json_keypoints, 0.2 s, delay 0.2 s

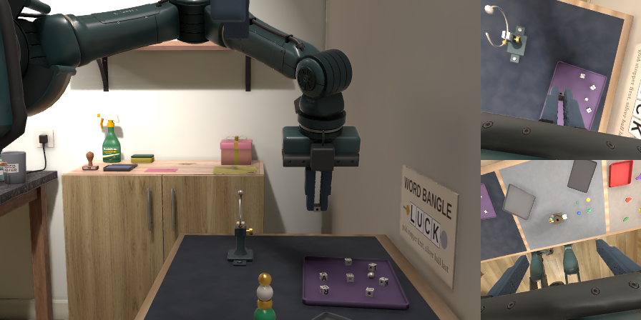R 391 -144 1059, 0 0 -100, 0 -100 0, 110. L 502 272 827, 1 32 -95, 100 -1 1, 10. Base. Camera 410 -529 1008, -3 99 -14, 100 4 0
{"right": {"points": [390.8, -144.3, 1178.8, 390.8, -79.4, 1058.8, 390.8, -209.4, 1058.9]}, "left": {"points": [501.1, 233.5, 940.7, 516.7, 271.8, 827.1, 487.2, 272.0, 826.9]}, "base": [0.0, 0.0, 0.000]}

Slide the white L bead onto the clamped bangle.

{"right": {"points": [390.8, -144.2, 1179.2, 390.8, -79.2, 1059.2, 390.8, -209.2, 1059.3]}, "left": {"points": [455.9, 261.0, 966.0, 470.7, 325.9, 865.2, 443.9, 326.3, 865.2]}, "base": [-0.1, 0.0, 0.000]}
